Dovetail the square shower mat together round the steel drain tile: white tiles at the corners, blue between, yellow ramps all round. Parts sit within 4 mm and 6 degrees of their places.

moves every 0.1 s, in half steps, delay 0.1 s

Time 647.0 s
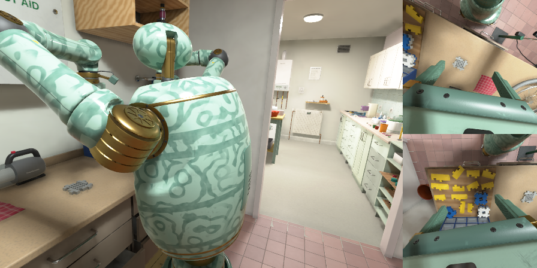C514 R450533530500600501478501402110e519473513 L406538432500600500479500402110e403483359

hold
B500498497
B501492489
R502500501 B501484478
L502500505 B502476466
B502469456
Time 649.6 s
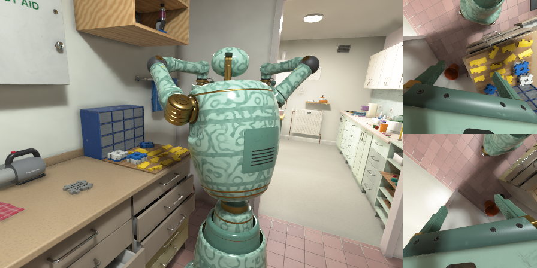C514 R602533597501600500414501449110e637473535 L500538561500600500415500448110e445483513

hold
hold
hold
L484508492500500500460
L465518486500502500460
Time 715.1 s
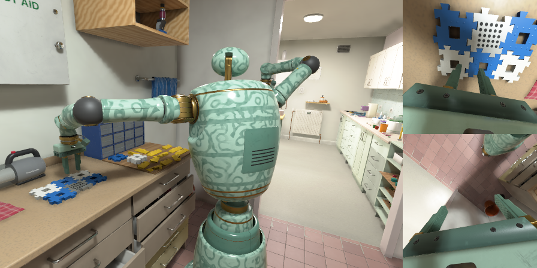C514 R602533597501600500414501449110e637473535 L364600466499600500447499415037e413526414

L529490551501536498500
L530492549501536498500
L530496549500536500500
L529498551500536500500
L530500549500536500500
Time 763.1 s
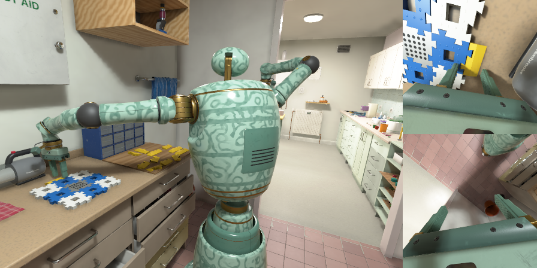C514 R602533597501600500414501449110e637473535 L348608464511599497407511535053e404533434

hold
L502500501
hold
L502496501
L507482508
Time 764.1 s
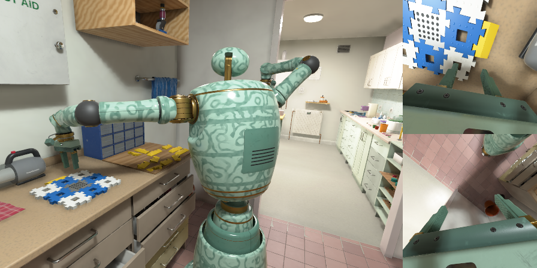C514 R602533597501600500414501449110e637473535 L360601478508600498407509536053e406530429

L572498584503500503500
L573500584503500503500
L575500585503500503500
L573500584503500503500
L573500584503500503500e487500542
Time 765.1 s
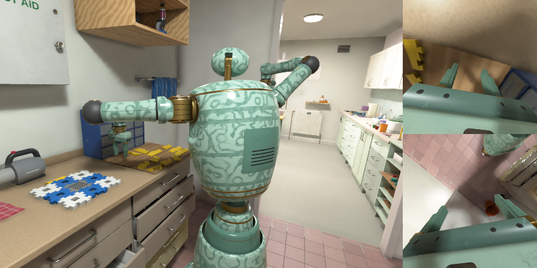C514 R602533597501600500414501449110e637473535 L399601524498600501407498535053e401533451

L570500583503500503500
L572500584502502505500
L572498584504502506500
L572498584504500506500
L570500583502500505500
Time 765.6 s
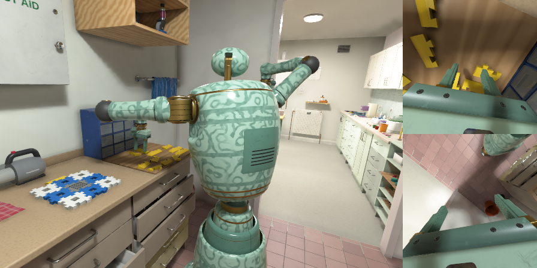C514 R602533597501600500414501449110e637473535 L418601546494600503407493536053e403534475

L569500585502500505500
L570498587502500505500
L570498587503500503500
L568498586503500503500
L566498587503500503500
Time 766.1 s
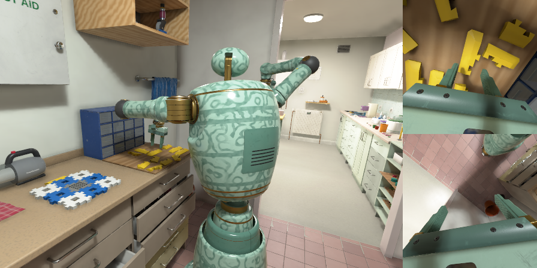C514 R602533597501600500414501449110e637473535 L437601570490599504407489535053e414535501

L555498587
L540498580502502501500
L509504557
L482508529
L478508510
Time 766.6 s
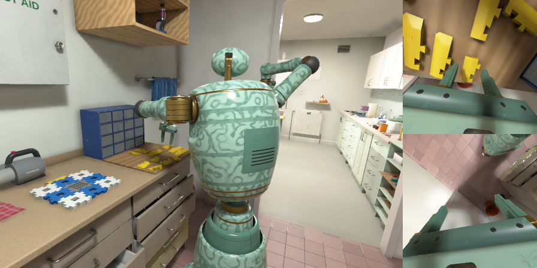C514 R602533597501600500414501449110e637473535 L444602587489599504407488536053e428537516

L490506502
L498504499502500501500
hold
hold
hold
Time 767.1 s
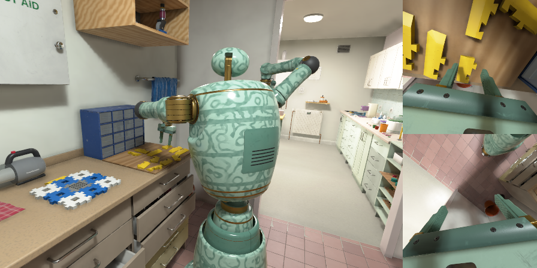C514 R602533597501600500414501449110e637474535 L443603587488599505407487536053e428538516

hold
L503510499
L503522497
L503526497498500499500
L501522498
L500520500
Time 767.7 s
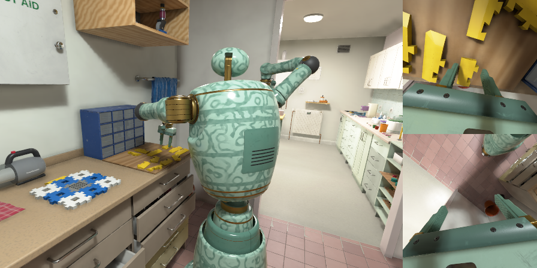C514 R602533597501600500414501449110e637474535 L444607587489599504407488536053e429541516

L500514500
L500508500
L501506498500500500485
hold
hold
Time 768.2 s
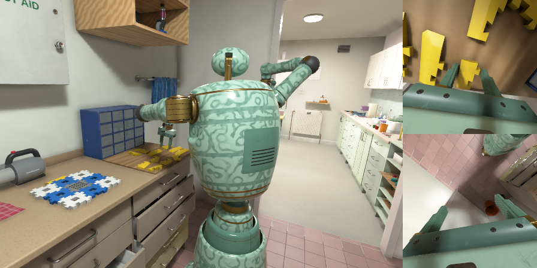C514 R602533597501600500414501449110e637473535 L444609587490599504407489536044e429542516

hold
hold
L498504499501500503493
L498504499501500503504
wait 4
L496486494500498500500e493482497
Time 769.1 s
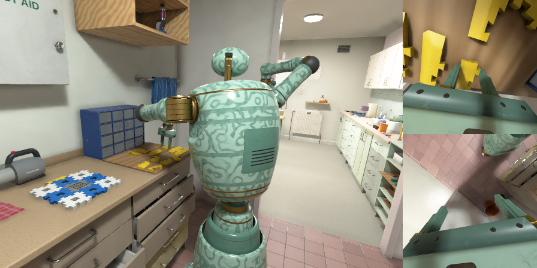C514 R602533597501600500414501449110e637474535 L444609587489599505407488536044e429542516

L492466483500496500500e480470486
L482452459500488500500
L470458431500478500500
L462472419498470499500
L461486418498464499500
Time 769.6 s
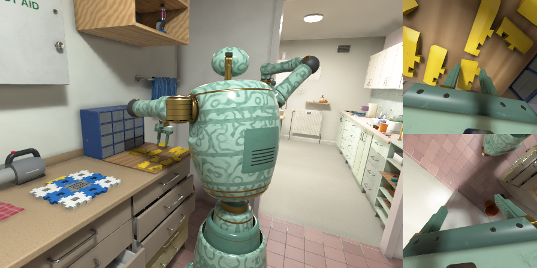C514 R602533597501600500414501449110e637473535 L438600574488599504403488522044e417534506

L463494417498462499500
L461496416498464499500
L460498414498464499500
L462500414498462499500
L463500417500462500500
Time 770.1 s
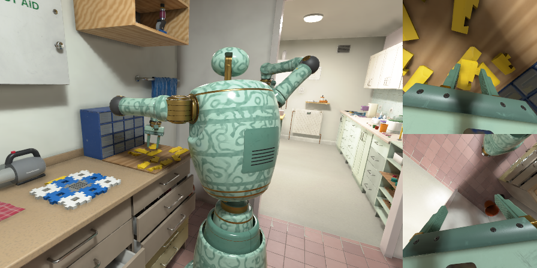C514 R602533597501600500414501449110e637473535 L427600552488599499401488488044e406530487

L461500416500462500500
L461498416498462499500
L461498416498464499500
L463500417498464499500
L463500417498462499500
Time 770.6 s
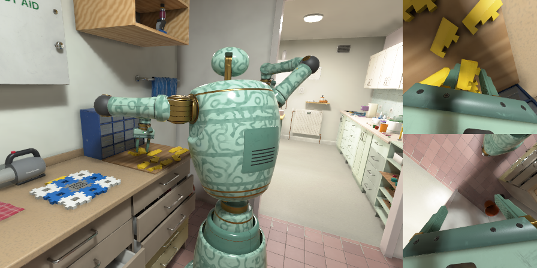C514 R602533597501600500414501449110e637473535 L417600530489599495411488456044e401528465

L463500417500462500500
L462500419500464500500
L462498419497464501500
L463498417497464501500
L465500418500464500500
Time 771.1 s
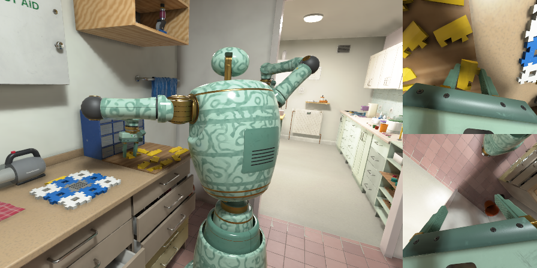C514 R602533597501600500414501449110e637473535 L407599508492599491432488428044e402528442

L463500417500464500500
L462502419498464499500
L462504419498464499500
L462508419500470500500
L465512422499476502500
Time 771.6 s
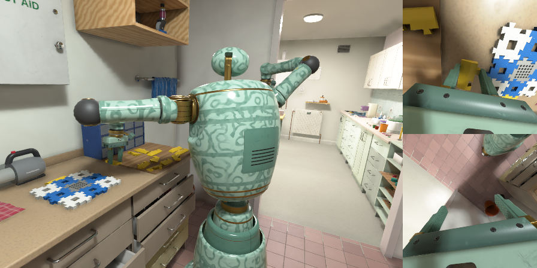C514 R602533597501600500414501449110e637473535 L396601486496599489458489410044e409529421

L475520444499486502500
L486526469
L492520488
L499510497
L502504501500500500500
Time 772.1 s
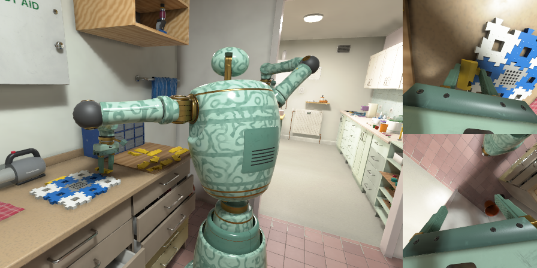C514 R602533597501600500414501449110e637473535 L392606478495599489464488408044e412529416

L502502501
hold
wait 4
L497504497502500501500
L495510496
L497510497502500501500
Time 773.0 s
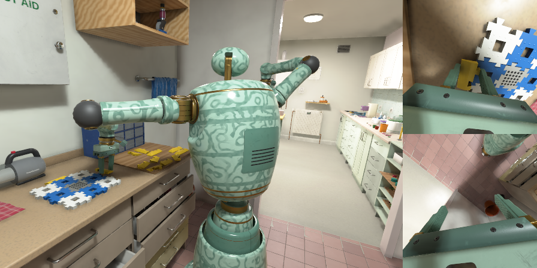C514 R602533597501600500414501449110e637473535 L392607477495599489464488407044e412529416

hold
L501502498
L501502498
L500504500
L500506500
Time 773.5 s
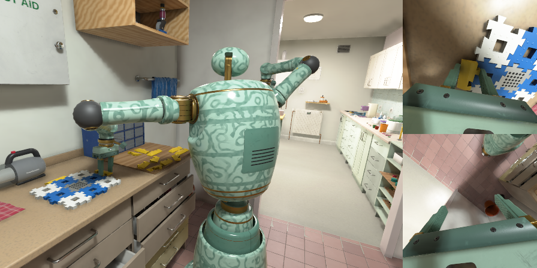C514 R602533597501600500414501449110e637473535 L392608477495599490464489407044e412529416

L500506500
hold
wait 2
L500502500
L500504500500500500510
L500504500500500500509
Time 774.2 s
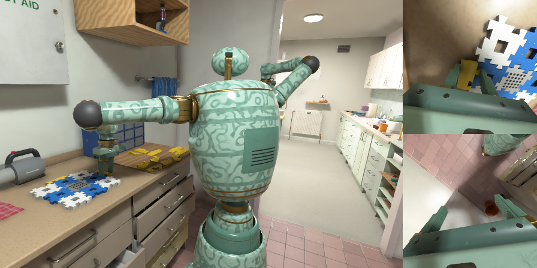C514 R602533597501600500414501449110e637473535 L392609477495599490464489407044e412530417

hold
hold
hold
L500492500
L500486500
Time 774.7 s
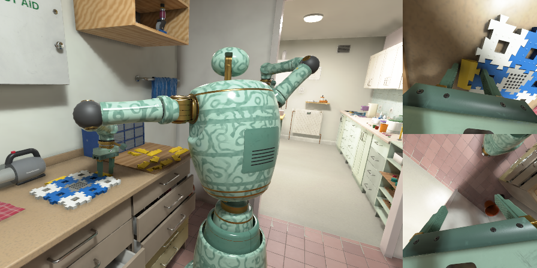C514 R602533597501600500414501449110e637473535 L392609477495599490464489407053e412530417

L501486498
L501492498
L500496500
hold
hold
L485498484508500497509e514504478
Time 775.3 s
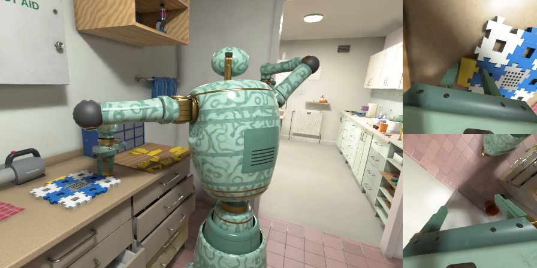C514 R602533597501600500414501449110e637473535 L392607477495599490464489407053e412529416

Re500504500 L470498469517500492500e528508458
L465500462519500491500
L467504467519500493500
L481510480511500496500
L494512493505500498500
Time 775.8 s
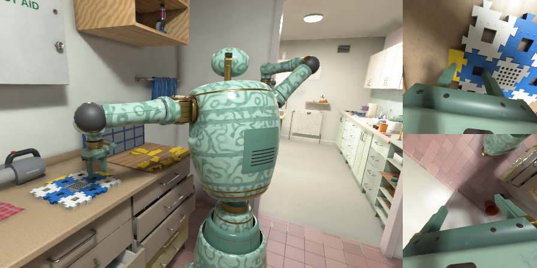C514 R602533597501600500414501449110e637474535 L384608469501600503464503407062e418531407

L501514498
L500518500
L500522500493500501500
L501524498488500503500
L500522500490500502500
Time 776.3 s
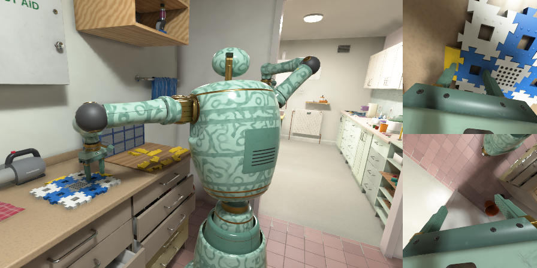C514 R603533597500600500414501449110e637474535 L384609469499600500464500407061e417530409

hold
hold
hold
L501494503497500501500
L504468515497500501492
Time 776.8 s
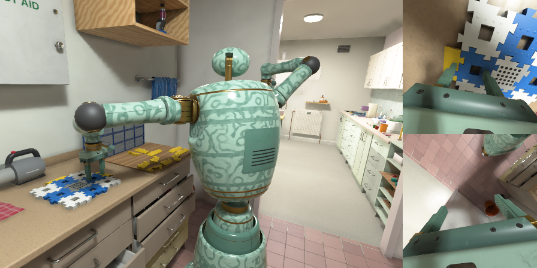C514 R602533597501600500414501449110e637474535 L384609469499600500464499407061e417530409

L511454547497502501500
L523458574497504501500
L526476591495504502500
L527490598495504502500
L528496603495504502500e455494594
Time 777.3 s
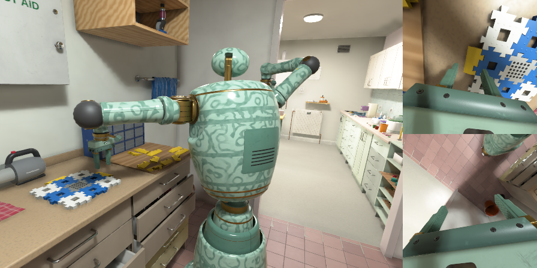C514 R602533597501600500414501449110e637474535 L389601487498600497461497408052e408529423

L528498601e461490599
L527498600497504503500
L527498600497504503500
L528498603497504501500
L528498601497504501500
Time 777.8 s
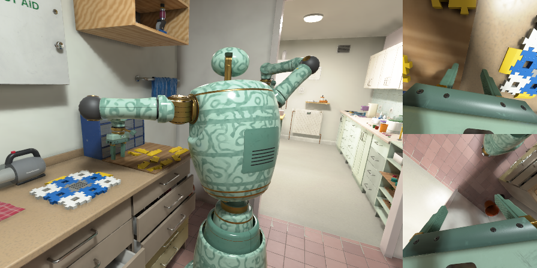C514 R602533597501600500414501449110e637474535 L397601515497600493459492409052e401527451

L528500601497504503500
L527500600497504503500
L526500596497504501500
L523500588499504502500
L518502566
